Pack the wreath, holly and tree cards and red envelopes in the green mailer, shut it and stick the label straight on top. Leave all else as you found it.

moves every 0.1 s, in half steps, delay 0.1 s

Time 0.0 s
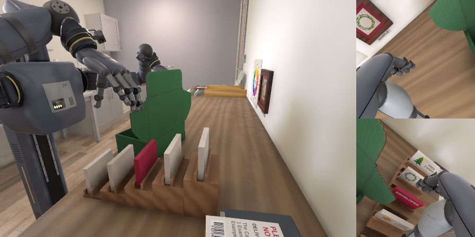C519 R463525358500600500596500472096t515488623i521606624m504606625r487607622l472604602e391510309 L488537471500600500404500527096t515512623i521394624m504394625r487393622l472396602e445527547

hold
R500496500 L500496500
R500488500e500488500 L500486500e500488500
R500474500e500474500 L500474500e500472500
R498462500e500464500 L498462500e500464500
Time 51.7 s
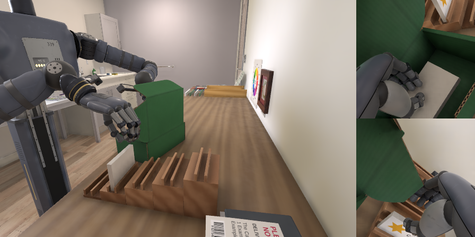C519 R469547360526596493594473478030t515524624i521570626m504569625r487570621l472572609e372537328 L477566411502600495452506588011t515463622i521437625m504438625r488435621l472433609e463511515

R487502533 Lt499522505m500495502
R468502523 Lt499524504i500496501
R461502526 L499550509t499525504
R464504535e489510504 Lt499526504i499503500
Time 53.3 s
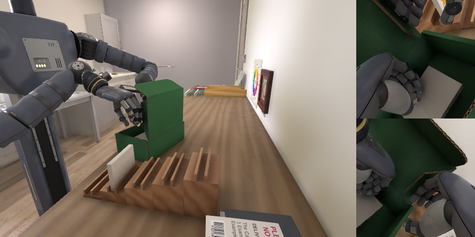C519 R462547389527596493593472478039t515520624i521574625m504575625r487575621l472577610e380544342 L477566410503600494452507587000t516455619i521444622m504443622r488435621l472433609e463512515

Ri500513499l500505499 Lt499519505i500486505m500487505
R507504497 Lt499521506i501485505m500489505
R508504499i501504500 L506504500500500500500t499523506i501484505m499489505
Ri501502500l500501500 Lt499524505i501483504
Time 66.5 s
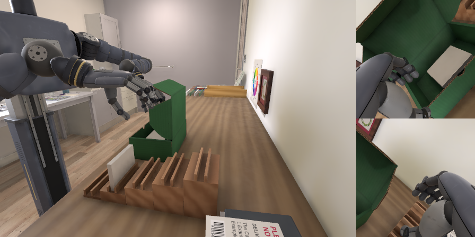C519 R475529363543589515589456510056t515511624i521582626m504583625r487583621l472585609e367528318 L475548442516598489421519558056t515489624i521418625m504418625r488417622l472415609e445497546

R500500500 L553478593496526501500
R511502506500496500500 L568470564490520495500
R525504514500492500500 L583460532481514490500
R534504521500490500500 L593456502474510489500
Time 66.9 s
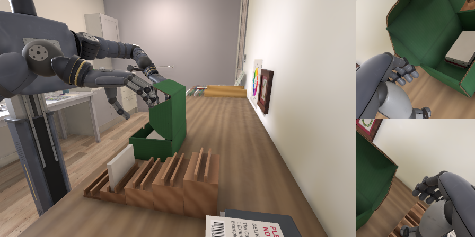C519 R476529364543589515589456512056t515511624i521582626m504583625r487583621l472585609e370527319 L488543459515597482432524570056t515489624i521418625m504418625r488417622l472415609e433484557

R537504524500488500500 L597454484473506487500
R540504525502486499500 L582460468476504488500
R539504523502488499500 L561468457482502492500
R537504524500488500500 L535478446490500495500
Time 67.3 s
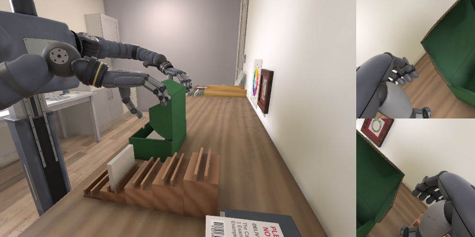C519 R485530369541589520587456520056t515511624i521582626m504583625r487583621l472585609e378527322 L507534454522591464438541567056t515489624i521418625m504418625r488417622l472415609e439489552

R537502524499488498500 L515486439
R532502522499490498500 L504492445499500498500
R526502518500492500500 L500494457
R514502509 L500498477e516504485
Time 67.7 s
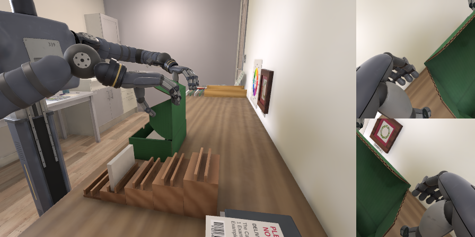C519 R492531374539589523585455527056t515511624i521582626m504583625r487583621l472585609e385525325 L510531442523589461439544565056t515489624i521418625m504418625r488417622l472415609e446494546

hold
hold
hold
hold
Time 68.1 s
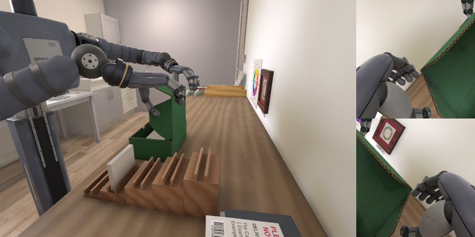C519 R493531375539589523585456528056t515511624i521582626m504583625r487583621l472585609e385525325 L510531440523589461439544565056t515489624i521418625m504418625r488417622l472415609e447494545

R500500500
hold
L497500499
hold
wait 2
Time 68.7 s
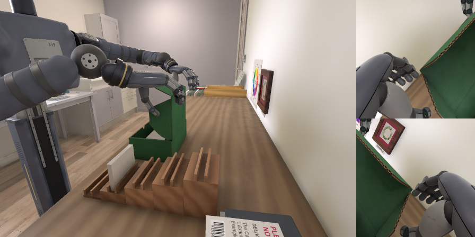C519 R493531375539589523585456528056t515511624i521582626m504583625r487583621l472585609e385525325 L510531440523589461439544565056t515489624i521418625m504418625r488417622l472415609e447494545

R498500516 L491500488
R496500534 L482500475
R494502545 L475504464
R492506546499500498500 L473506463499500498500
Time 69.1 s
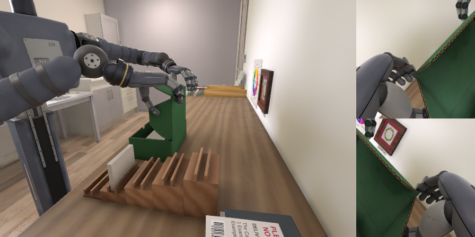C519 R493531381539589523585456528056t515511624i521582626m504583625r487583621l472585609e387527328 L507531435523589461439544565056t515489624i521418625m504418625r488417622l472415609e448496543

R491516542500500496500 L472516468499500496500
R488526535500500494500 L474526476498500494500
R485538521499500492500 L478538487497500493500
R481546512498500490500 L478546500498500490500t500499501
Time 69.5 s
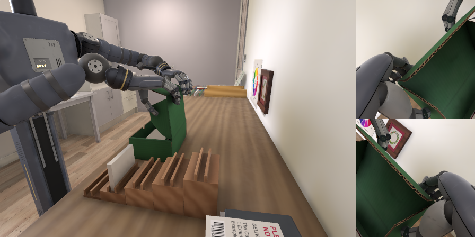C519 R490536388543587523583452528057t514511624i521583626m504583625r487583621l472585609e385532331 L501536430527588460441548565056t515489624i521418625m504418625r488417622l472415609e449502542

R476546509496500489500 L474544504498500488500
R470544512496500489500t501501501 L467540504496500489500
R468546512497500486500i500499500 L465542505495500487500
R470544512497498486500 L469542503497502486500t502500500i501500501
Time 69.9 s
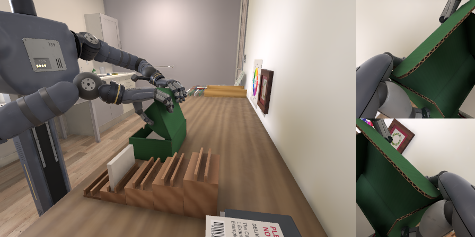C519 R484544390551584521578445529056t514511625i521583626m504583625r487583621l472585609e375540333 L495545431535584458445555563056t513488625i521418625m504418625r488417622l472415609e443508544

R472540506497496486500t502500500i500499499 L472538505497504486500
R475534503498490488500i500499499 L478532509496508489500
R482526498497478493500t503500500 L487522511497520493500t503501500
R492518490499470496500i500497500 L499516513500530496500i500502500
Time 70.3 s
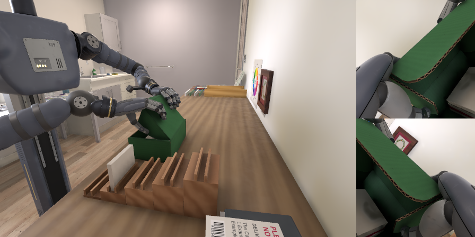C519 R479551392556579524570439537057t515511625i521584625m504583625r487583621l472585609e369540329 L490551433538580453455560566057t515489625i521416626m504418625r488417622l472415609e437513547

R501518485501470502500 L507516512501530502500t501499500i500500499r500502500l500503500
R505520485501476508500e541392435 L509518507503524507500t499492500i500503500m500502500r500504500l500505500
R508516486499488515500t499504500m500499500r500495500l500495500e541414461 L509514501506514510500t499485499i499508500m500504500r500504500
R509514490499496520500t498509499i500493501m501497500 L508512499508506516500t499485498i499512500
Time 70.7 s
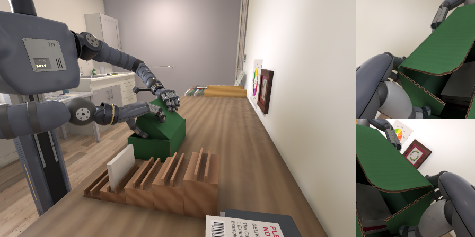C519 R479553390548581533565442548055t517514625i521585625m504583625r487582621l473583609e376521317 L491554434526582448466558574052t515483625i521414625m504420625r488421622l472420609e441505547

R507514497500498522500t499510498i500491500m501496499 L508510499510502520500t500495499i499508500
R509512496499500524500t500503499i500494500m500498499 L509510496512500519500t501497499i500509499m500504499r500505500l500504500
R510510498499500524500t502501500i499493500m500498500r500496500l500496500 L509510496514498518500t501500500i500507500m500503500
R507510497498500522500t502499501i499495500 L506508498512500519500t501500500r500504500l500504500
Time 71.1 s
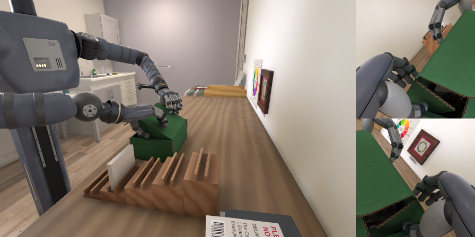C519 R480555389535588533573452549047t514519624i522582625m504579625r487577621l472579609e382514316 L492555433514588454459548578044t514480624i522419625m504424625r488425622l472423609e450494543

R507512497499500524500t502498501i499496500 L506510498512500521500t502500500i499504500r500502500
R510514498498500529500t502497500i499497500 L507514497516500524500t502501500i499502500
R510516498497500531500i499498500m500501500 L509516495517500528500t502502500
R510516498499500530500t501496500 L509516496516498526500m500501500
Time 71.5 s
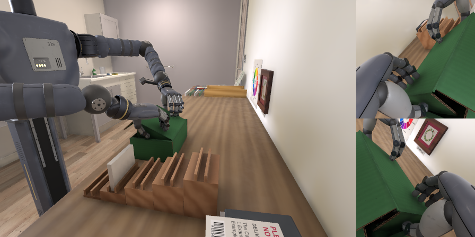C519 R481556389519592533580466549046t515519624i521580625m504579625r487574621l472576609e387510318 L493555433500592462453534582044t514480624i521421625m504423625r488427622l473425609e458478534

R507516497499500526500t500496500i500499500 L506516500514498520500
R506516498498500522500 L504516500514500518500e524458452
R507504495496500517500 L509506501511500513500e515466466
R513484490 L514488503507500508500m499502501e504472483
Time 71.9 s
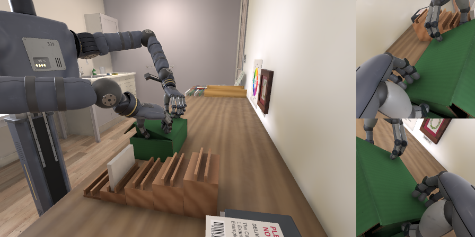C519 R482556389506594533584477549049t516516624i521580625m505580624r487574621l472576609e392508320 L494556433490594468450522584047t515483624i521421625m505421625r488427622l473425609e462468526

R513460489493504503500 L521474509505500502500t500499500e494480502
R506438493488510496500 L522466517506500493500t500505500i500497500m500496500r500490500l500490500e487484516
R496432495483514494500t500498500i500501500m500502500r500507500l501505500 L520468529508500488500t500503501i500501500m500498500r500494500l500494500e482488524
R489436498480514493500t500497500i500503500m500503500r500508500l500508500e501444485 L517476538509500484500t500505501i500497500m500496500r500493500l500493500e476494533
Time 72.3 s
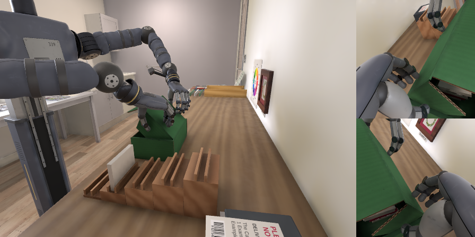C519 R484545387509596525587480546051t515514624i521580625m504580625r487576621l473578609e393500318 L499550437493596473451520585051t515486624i521420625m504420625r488420622l472418609e460465529

R487444499479514491500l500507500e499450487 L521482543510500481500t500503500i500498500e475502535
R489442498482518492500 L526490539512502480500e480512531
R489428498486526492500 L539498528510506481500m500499500e492524518
R487416499490534491500 L548514514507508484500
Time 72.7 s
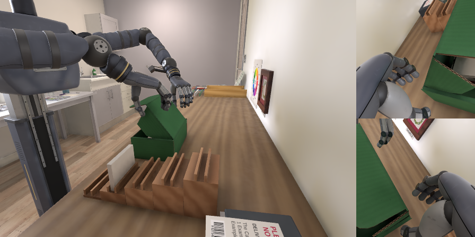C519 R481531386518598510591480535056t515512624i521582625m504582625r487582621l473585609e393490316 L505547445506598480455521587056t515489624i521418625m504418625r488418622l472415609e456467536

R487418505495538493500 L550534491501512491500
R490430519500536496500 L540552471494516496500
R492452546501534497500 L520566462490518495500
R492476574501532497500 L501568463487514494500
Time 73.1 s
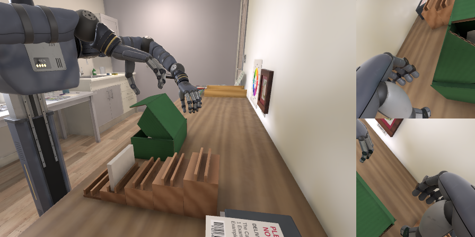C519 R479517390524597503597476510056t515511624i521582625m504582625r487582621l473585609e398484319 L513557441508597476466525591056t515489624i521418625m504418625r488418622l472415609e460482532

R491498604500528500500e581490580 L490556468490510495500e500546494
R492512619499524503500e586494600 L484540476492506497500e501544491
R493518621499522503500e581500610 L481528479e500532494
R494518605501520502500e564502604 L483522485
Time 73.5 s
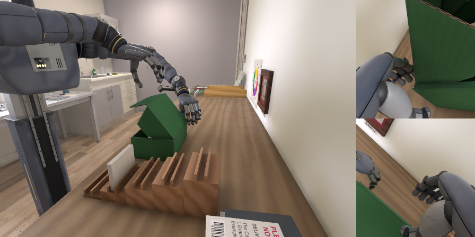C519 R477518413523597498597477492056t515511624i521582625m504582625r487582621l473585609e415483339 L510567435509595470471531591056t515489624i521418625m504418625r488418622l472415609e461493529

R494512578500514500500
R495506547500508500500
L497498499
R499502503
